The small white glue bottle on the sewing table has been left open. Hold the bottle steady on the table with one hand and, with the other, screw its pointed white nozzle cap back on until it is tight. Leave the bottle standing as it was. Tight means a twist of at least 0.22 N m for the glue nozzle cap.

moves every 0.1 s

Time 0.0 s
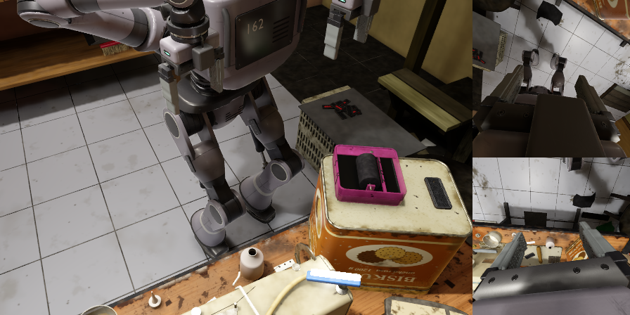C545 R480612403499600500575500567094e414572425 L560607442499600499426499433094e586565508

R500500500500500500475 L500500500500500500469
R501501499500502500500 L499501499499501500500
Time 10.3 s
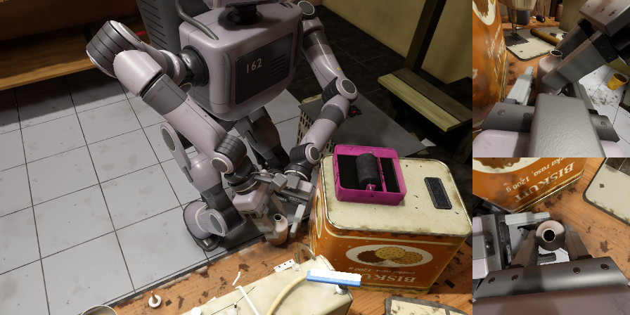C545 R523680376549585480461500408046e444592415 L522683376462515409408500539063e577672490

R499499499 L498501495
Re495504498 L497501494
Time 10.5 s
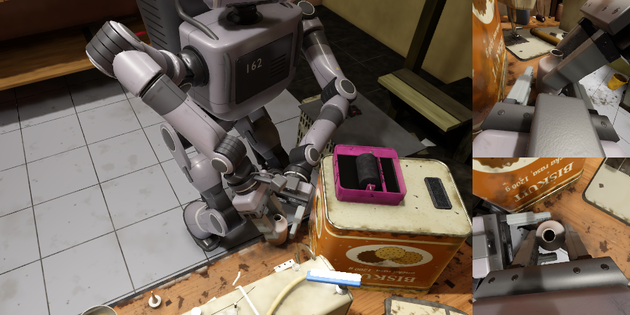C545 R522680375549585480461500408046e443592415 L522683375462515409408500539063e576672489

R500500500 L497501495
L498501496
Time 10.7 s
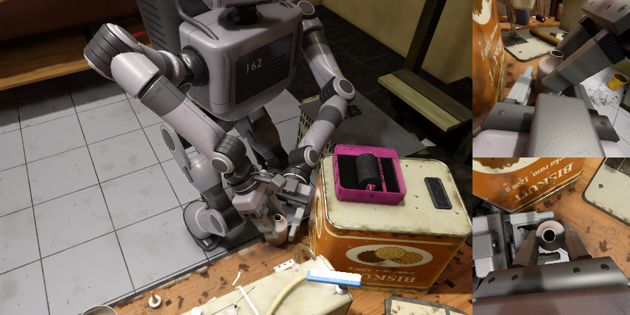C545 R522679375549585480461500408046e442593415 L522683374462515409408500539063e575671489

hold
R500500500 L500500500
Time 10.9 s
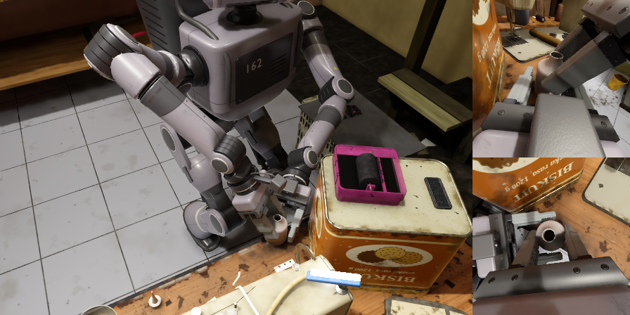C545 R522680375549585480461500408046e442593415 L521683374462515409408500539063e574671488

L500500501500500500492
hold
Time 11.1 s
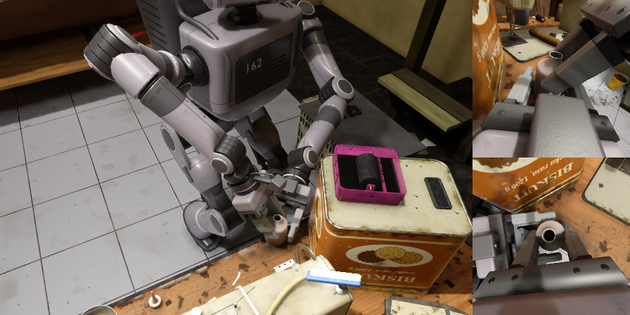C545 R522680375549585480461500408046e442593415 L521683374462515409408500539063e574671488

L500500500500500500492
hold
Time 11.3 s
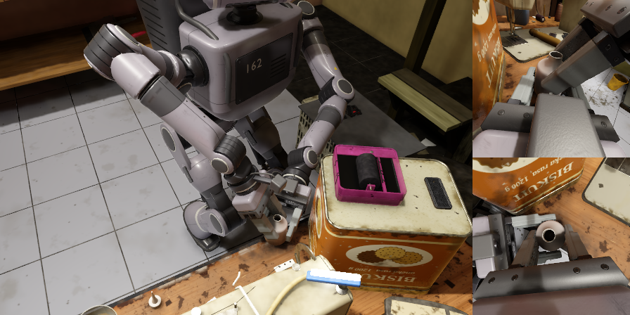C545 R522680375549585480461500408046e442593415 L521683374462515409408500539055e574671488

L500500500500500500492
hold
L500500500500500500492
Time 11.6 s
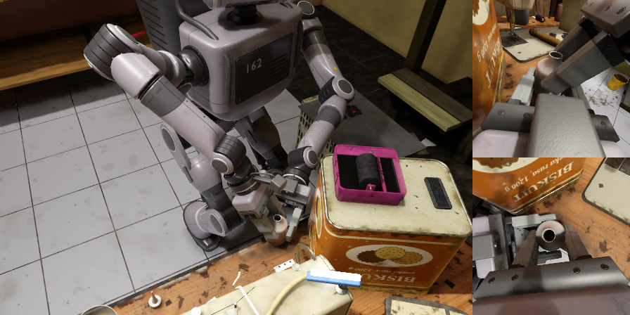C545 R522680375549585480461500408046e442593415 L521683374462515409408500539051e574671488

L500500500500500500492
hold
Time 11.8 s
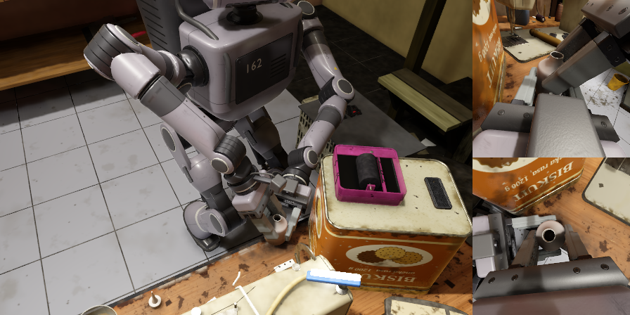C545 R522680375549585480461500408046e442593415 L521683374462515409408500539048e574671488

hold
L500500500500500500492
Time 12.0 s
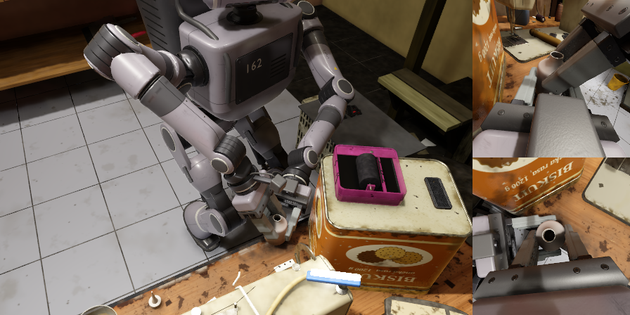C545 R522680375549585480461500408046e442593415 L521683374462515409408500539048e574671488

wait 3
R500500500500500500522
hold
hold
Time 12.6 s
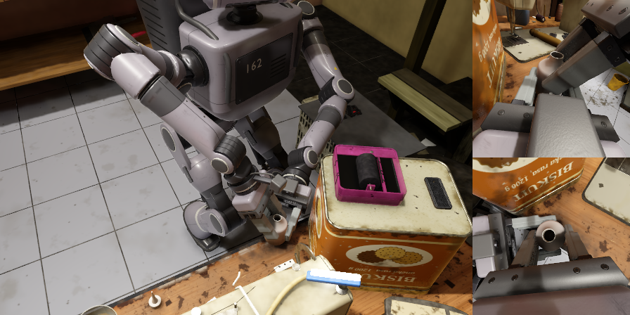C545 R522680375549585480461500408046e442593415 L521683374462515409408500539048e574671488

hold
hold
